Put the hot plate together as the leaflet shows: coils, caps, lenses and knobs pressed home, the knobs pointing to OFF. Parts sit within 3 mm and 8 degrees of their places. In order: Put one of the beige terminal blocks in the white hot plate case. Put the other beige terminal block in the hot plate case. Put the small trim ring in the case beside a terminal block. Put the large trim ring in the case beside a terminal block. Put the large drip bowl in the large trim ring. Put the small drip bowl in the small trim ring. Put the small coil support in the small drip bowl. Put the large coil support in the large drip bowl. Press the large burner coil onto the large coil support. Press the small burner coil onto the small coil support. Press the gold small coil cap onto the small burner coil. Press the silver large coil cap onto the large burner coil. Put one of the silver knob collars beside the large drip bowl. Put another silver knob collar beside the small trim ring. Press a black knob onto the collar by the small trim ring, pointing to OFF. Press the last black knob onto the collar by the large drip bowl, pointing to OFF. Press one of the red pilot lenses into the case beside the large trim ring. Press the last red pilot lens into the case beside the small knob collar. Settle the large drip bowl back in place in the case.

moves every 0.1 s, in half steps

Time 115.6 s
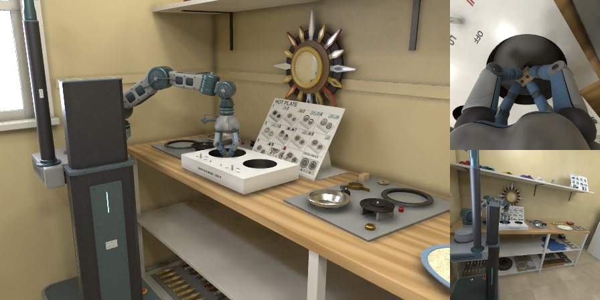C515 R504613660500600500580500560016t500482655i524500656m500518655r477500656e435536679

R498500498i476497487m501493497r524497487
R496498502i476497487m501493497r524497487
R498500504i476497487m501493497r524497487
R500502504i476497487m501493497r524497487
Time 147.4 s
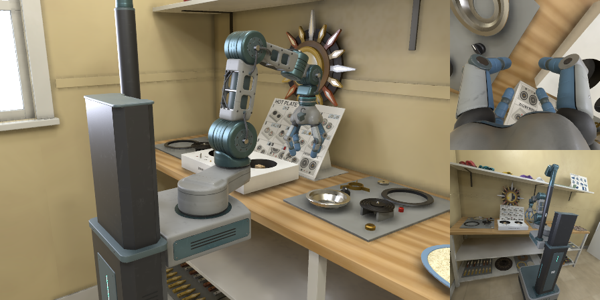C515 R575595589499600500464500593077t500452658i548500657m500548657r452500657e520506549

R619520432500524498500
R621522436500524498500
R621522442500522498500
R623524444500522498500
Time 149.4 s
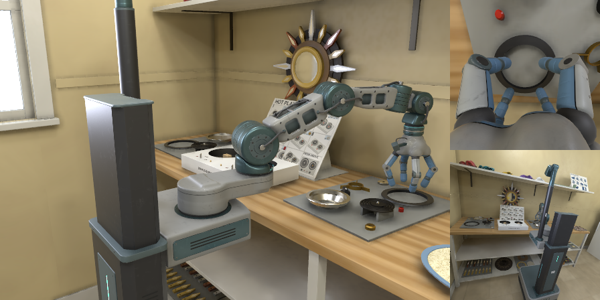C515 R651616558500600500514500599077t500452658i548500657m500548657r452500657e581544540

R500550500
R498536500
R500524500t500494500i506500500m500506500r494500500
R502514500t500482500i518500500m500518500r482500500
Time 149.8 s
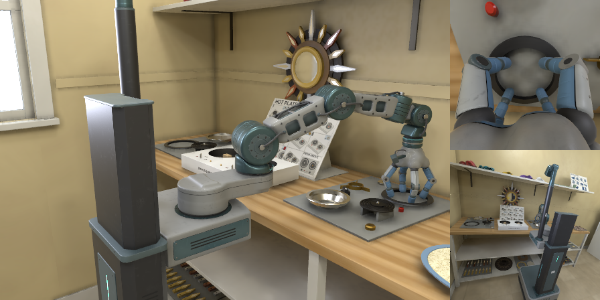C515 R651624558500600500514500599079t500451658i549500657m500549657r451500657e582546541

Rt500471500i529500500m500529500r471500500
Rt500466499i534500500m500538499r464500499
R500502500t500460497i540500498m500545496r458500497
R500488498t500452493i546500495m500551493r452500494
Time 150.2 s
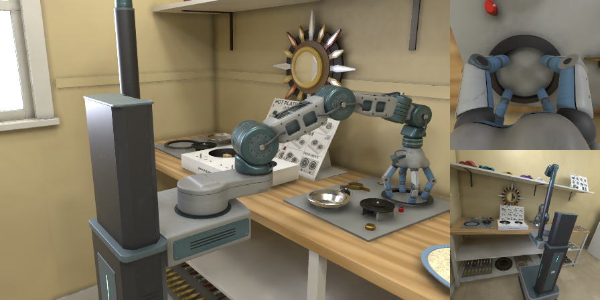C515 R651624558500600500514500599086t500446660i553500660m500552660r447500660e582546541

R500474498t500446489i552500490m500557488r446500489
R500476500t500445486i557500486m500563484r441500486
Rt500441482i562500482m500567480r438500482
Rt500497498i512500496m500514494r490500496
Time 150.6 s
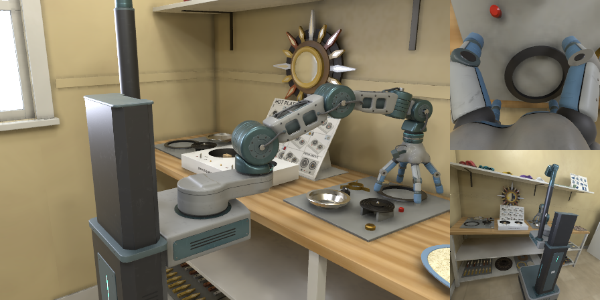C515 R651620558500600500514500599160t500393649i603500651m500606650r395500651e582544540

Rt500520508i485500505m500483506r517500506
Rt500524510i478500509m500475510r523500509
Ri484500506m500482507r516500506
R500498500i492500502m500491503r508500502
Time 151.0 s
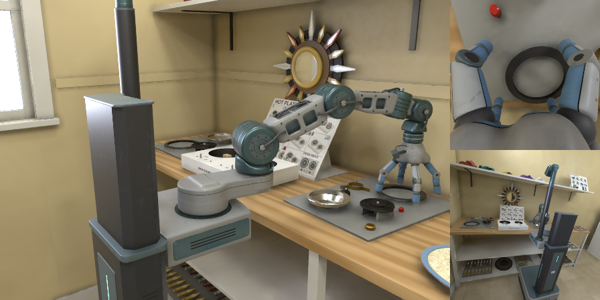C515 R651620558500600500514500599156t500413657i588500657m500589656r412500657e582544540

R500494500t500503500i496500501m500494501r505500501
R500488500t500512500i488500500m500487500r513500500
R500482500t500512500i488500500m500487500r512500500
R500480500t500512500i488500500m500488500r512500500
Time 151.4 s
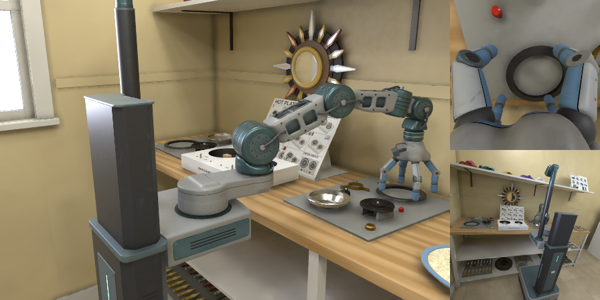C515 R651618558500600500514500599133t500424657i577500658m500577657r423500658e581544540

R500480500t500512500i489500500m500488500r512500500
R500480500t500512500i488500500m500487500r512500500
R500478498t500512500i488500500m500488500r512500500
R500480498t500512500i489500500m500488500r512500500
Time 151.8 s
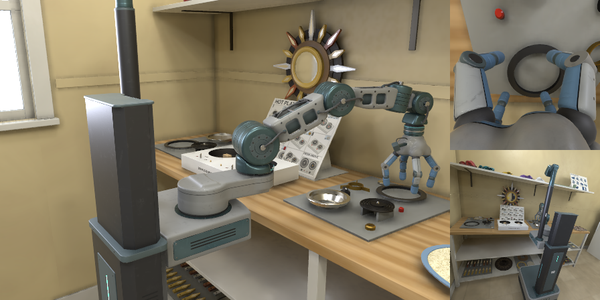C515 R651614558500600500514500599109t500436657i566500658m500565657r435500658e581543540

R500484500t500512500i488500500m500488500r512500500
R498488502t500506500i488500500m500489500r512500500
R500492500t500505500i495500500m500495500r505500500
R500496500t500503500i495500500m500496500r505500500
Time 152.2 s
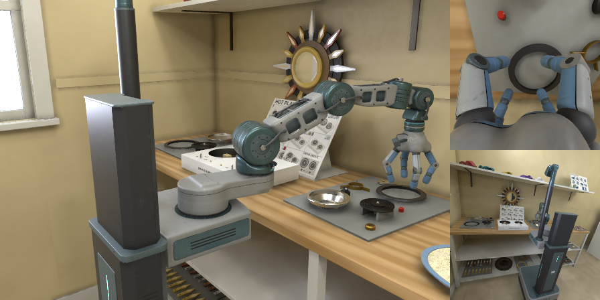C515 R651611558500600500514500599083t500448657i552500658m500551657r449500658e581542540

Rt500505499i494500499m500494499r506500499
Rt500501500i499500500m500499500r501500500
Ri498500500m500499500r501500500
Rt500499500
R498504508
